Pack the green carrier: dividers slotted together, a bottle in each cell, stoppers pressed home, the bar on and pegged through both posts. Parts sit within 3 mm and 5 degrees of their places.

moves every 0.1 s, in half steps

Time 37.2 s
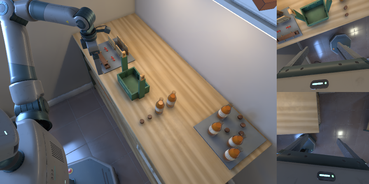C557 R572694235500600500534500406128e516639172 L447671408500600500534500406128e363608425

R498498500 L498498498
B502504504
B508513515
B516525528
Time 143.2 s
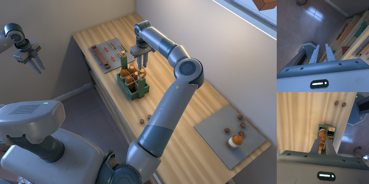C557 R507696425500600500415500447024e548623350 L357696419500600500535500594024e291656371

hold
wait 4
R502496496
hold
hold
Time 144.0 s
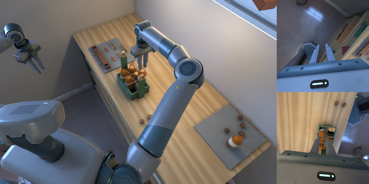C557 R508696425500600500415500447024e549624350 L356696419500600500535500594024e291656371

R502508498
R500520500
R500538498
R500548498
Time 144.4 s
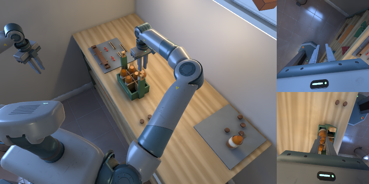C557 R508701426500600500415500447024e549625351 L356696419500600500535500594024e291656371

R500562496
R500570496
R500572496e501538514
R502568496e499536514
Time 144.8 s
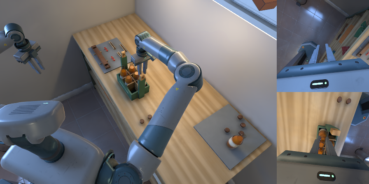C557 R508713426500600500415500447024e550631352 L357696419500600500535500594024e291656371

R502552496e497528512
R500538496
R500518496
R500506496
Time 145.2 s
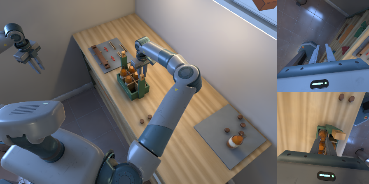C557 R508720426500600500415500447024e550635353 L356696419500600500535500594024e291656371

hold
hold
R502500496500500500518
R502496496
R500476496
